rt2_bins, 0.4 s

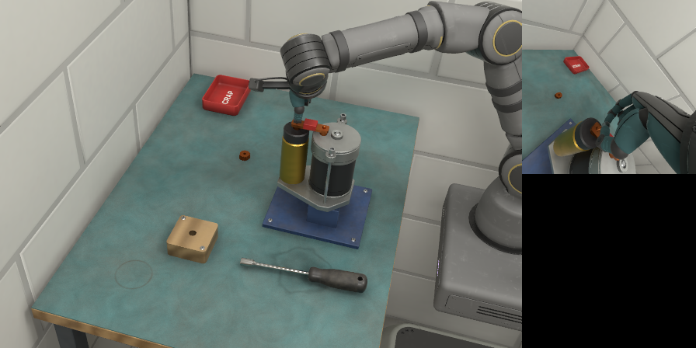R 481 36 215, -1 -4 -100, 8 -100 4, 2, tips 15 27 90, 17 45 92, 5 38 52. Base. Camera 320 977 901, 18 -73 -66, -96 -27 4

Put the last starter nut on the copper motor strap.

0 128 128 126 127 129 128 255 128 128 128 128 128 128 128 128 128 128 128 128
